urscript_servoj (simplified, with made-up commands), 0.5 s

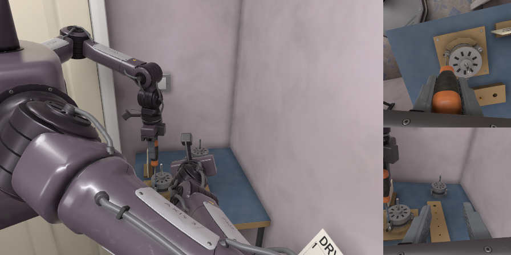R joints 53 63 -94 129 15 -19 -138, 463 -18 295, 66 71 -27, 76 -60 26, 44. L joints 102 48 -114 112 -72 2 107, 438 206 213, 1 -1 -100, 70 71 0, 29. Torso joints 922. Base. Camera 48 -554 707, 54 73 -42, 81 -59 1
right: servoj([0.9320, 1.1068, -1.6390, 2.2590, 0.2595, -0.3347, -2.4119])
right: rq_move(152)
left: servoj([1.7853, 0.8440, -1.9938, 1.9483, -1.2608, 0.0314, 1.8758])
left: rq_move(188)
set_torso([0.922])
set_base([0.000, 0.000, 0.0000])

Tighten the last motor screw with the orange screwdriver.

right: servoj([0.9338, 1.1066, -1.6377, 2.2577, 0.2567, -0.3346, -2.4087])
left: servoj([1.8623, 0.8123, -2.1036, 1.9428, -1.1880, 0.0805, 0.7151])
left: rq_move(254)
set_base([0.000, 0.000, -0.0001])
